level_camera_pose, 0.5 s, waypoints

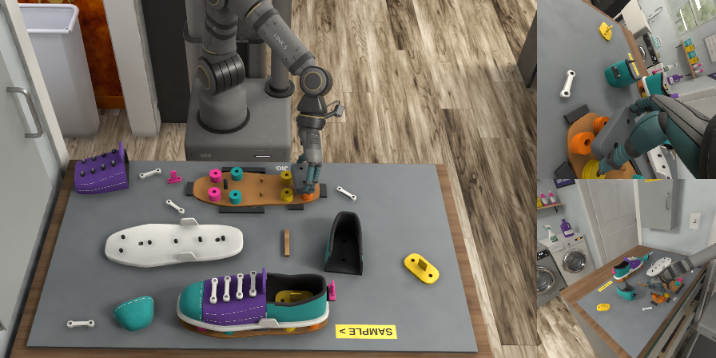R 89 1060 954, -27 96 -5, 15 0 -99, 77, tips 13 -8 104, 17 81 105, 3 82 106. Base. Camera 1997, 1 75 67, 100 -1 0
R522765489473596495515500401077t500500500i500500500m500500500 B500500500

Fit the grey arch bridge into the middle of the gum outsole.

R499771492472596500499500400063t501531503i499480500m500488500
